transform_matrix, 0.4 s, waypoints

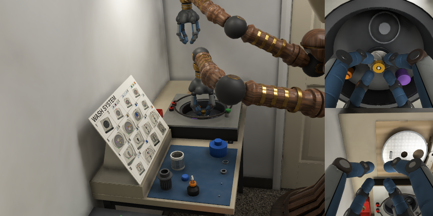R 736 -478 1168, 0 0 -100, -62 78 0, 33, tips 0 -26 179, 27 0 179, 0 26 179, -27 0 179. L 637 -46 921, 0 0 -100, -75 67 0, 35, tips 0 28 179, 28 0 179, 0 -27 179, -27 0 179. Camera 507 1494 1679, 19 -88 -43, -98 -17 -10
right matrix: -0.782 -0.624 0.001 0.736 -0.624 0.782 0.003 -0.478 -0.002 0.001 -1.000 1.168; gripper: 0.033; thumb: 0.000 -0.026 0.179; index: 0.027 0.000 0.179; middle: 0.000 0.026 0.179; ring: -0.027 0.000 0.179
left matrix: -0.665 -0.747 0.003 0.637 -0.747 0.665 0.002 -0.046 -0.004 -0.001 -1.000 0.921; gripper: 0.035; thumb: 0.000 0.028 0.179; index: 0.028 0.000 0.179; middle: 0.000 -0.027 0.179; ring: -0.027 0.000 0.179

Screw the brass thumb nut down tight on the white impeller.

right matrix: -0.782 -0.624 0.001 0.736 -0.624 0.782 0.001 -0.477 -0.001 0.000 -1.000 1.167
left matrix: 0.062 -0.998 0.004 0.638 -0.998 -0.062 0.002 -0.046 -0.001 -0.004 -1.000 0.921; index: 0.027 0.000 0.179; middle: 0.000 -0.028 0.179
